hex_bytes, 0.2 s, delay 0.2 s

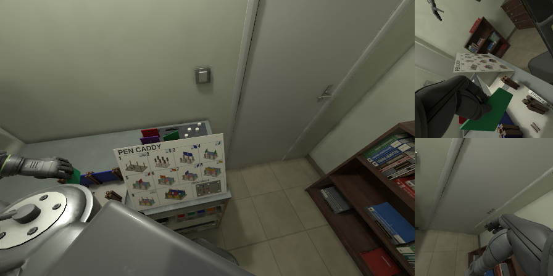R 429 114 255, 0 100 0, 39 0 92, 81, tips 13 -10 103, 18 89 104, 3 90 105, -11 90 102, -24 88 86. L -510 471 226, 3 98 21, -99 6 -15, 0, tips 14 -34 104, 17 -46 106, 2 -42 105, -11 -39 102, -23 -41 91. Base. Head 23 49. Camera 678, 0 75 66, 100 0 0

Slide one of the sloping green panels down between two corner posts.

8008008008008008000008008008008008008008008008008008008008008008007E1635892821811892FFF7F280C807800800800800800800800800800800800800800800800800800
